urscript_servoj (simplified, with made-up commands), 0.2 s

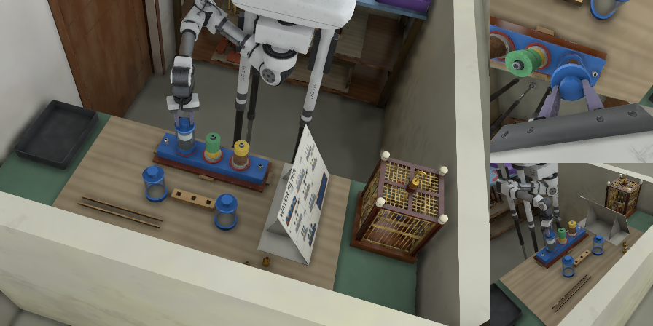R joints 110 108 -83 124 -71 85 -16, 513 -279 228, 1 0 -100, 49 -87 0, 41. Torso joints 673. Base. Camera 1520 170 1446, -59 -12 -80, -28 96 7
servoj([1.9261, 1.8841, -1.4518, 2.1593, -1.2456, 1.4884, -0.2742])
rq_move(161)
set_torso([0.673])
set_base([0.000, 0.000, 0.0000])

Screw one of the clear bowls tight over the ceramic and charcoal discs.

servoj([1.9261, 1.9075, -1.4617, 2.1617, -1.2342, 1.4680, 0.2129])
rq_move(172)
